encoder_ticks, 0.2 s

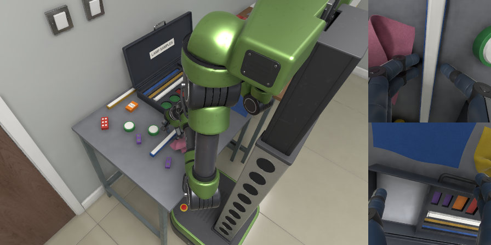R joints 18 -10 136 -31 -98 -140, 362 -369 951, 0 0 -100, -34 94 0, 126, tips 0 -75 146, 12 74 147, -12 74 147. L joints -44 -24 124 -28 -72 -133, 315 65 821, 0 0 -100, 100 1 0, 31, tips 0 25 146, 12 -23 147, -12 -23 147. Torso joints 638. Base. Camera -123 614 1761, 36 -52 -77, -78 -62 5
2248,1933,3597,1697,934,457,126,0,-75,146,12,74,147,-12,74,147,1550,1776,3460,1725,1234,531,31,0,25,146,12,-23,147,-12,-23,147,638,0,0,2048

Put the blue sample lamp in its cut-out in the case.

2248,1933,3597,1697,935,457,126,0,-75,146,12,74,147,-12,74,147,1550,1776,3456,1725,1238,534,31,0,25,145,12,-24,147,-12,-23,147,638,0,0,2048
